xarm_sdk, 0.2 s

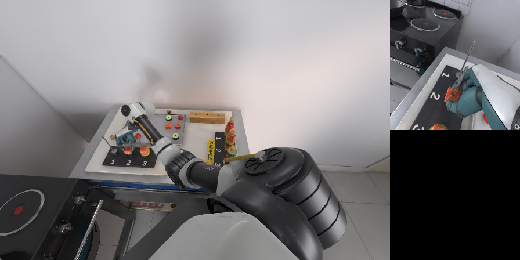R 550 -73 83, -27 28 -92, 71 70 0, 14, tips 15 26 124, 15 68 125, 7 44 66, -10 41 59, -22 41 54. Base. Head -43 50. Camera 49 -55 689, 47 -43 -77, -68 -73 0
arm.set_servo_cartesian([549.7, -72.6, 82.5, 179.9, -23.0, 134.5])
arm.set_gripper_position(127)
arm.move_thumb(15.2, 26.4, 124.3)
arm.move_index(15.4, 67.6, 125.5)
arm.move_middle(6.5, 43.9, 66.5)
arm.move_ring(-9.7, 41.2, 59.2)
arm.move_little(-21.6, 40.5, 53.7)
base.move(0.0, 0.0, 0.0)
head.move(-42.7, 50.4)

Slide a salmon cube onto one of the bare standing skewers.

arm.set_servo_cartesian([550.1, -73.0, 83.4, 179.8, -22.9, 134.4])
arm.set_gripper_position(0)
arm.move_thumb(15.2, 31.5, 123.4)
arm.move_index(15.8, 63.4, 124.4)
arm.move_middle(6.5, 43.9, 66.4)
arm.move_ring(-9.8, 41.8, 59.2)
arm.move_little(-21.1, 40.0, 54.2)
base.move(-0.1, 0.1, 0.0)
